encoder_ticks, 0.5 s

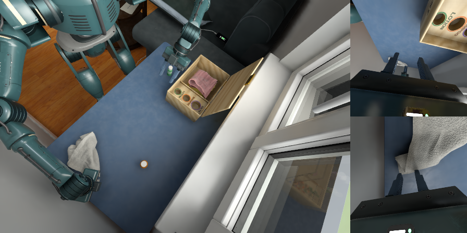R joints 75 40 -86 49 85 -78 -28, 586 -390 778, 1 0 -100, -60 80 -1, 32. L joints 78 59 -78 119 98 -62 -22, 420 127 931, 12 -55 -83, 98 21 0, 50. Torso joints 336. Base. Camera 693 -198 1576, -15 33 -93, 64 75 17
2900,2508,1073,2607,3012,1164,1725,32,2938,2725,1164,3400,3160,1338,1803,50,336,0,0,2048

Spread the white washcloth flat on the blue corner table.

2894,2481,1075,2568,3011,1171,1680,32,2939,2724,1164,3401,3160,1338,1803,50,336,0,0,2048
